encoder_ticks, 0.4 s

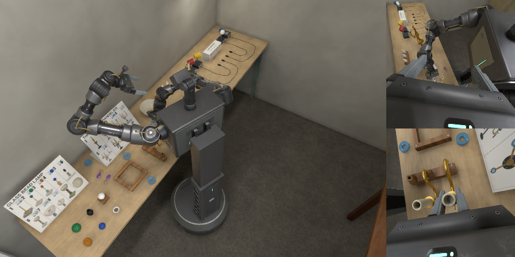R joints 70 4 -96 87 -51 -1 -123, 413 123 149, -20 53 -82, 94 35 0, 24. L joints 112 54 -46 124 -63 53 -73, 321 161 687, -8 -78 -62, -99 15 -6, 110. Torso joints 934. Base. Camera -777 507 1752, 50 -31 -80, -57 -82 -4
2846,2094,954,3042,1467,2033,646,24,3324,2659,1526,3460,1326,2653,1220,110,934,0,0,2048

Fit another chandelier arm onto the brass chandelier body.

2906,2221,1034,3250,1410,1977,867,0,3324,2660,1527,3461,1326,2654,1219,110,934,0,0,2048
